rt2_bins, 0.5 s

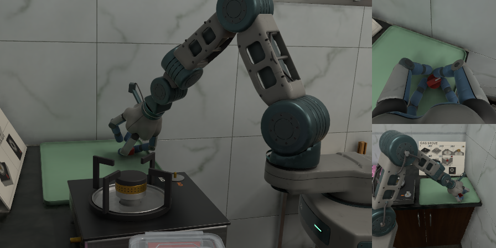R 579 -360 39, 41 -57 -72, -87 0 -49, 33, tips 0 -19 151, 11 0 147, 0 33 156, -32 0 156. Base. Camera 558 975 453, -11 -96 -26, -99 10 5

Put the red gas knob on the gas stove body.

0 127 131 137 128 128 136 204 128 124 131 136 128 132 128 135 133 120 128 133 128 128 128
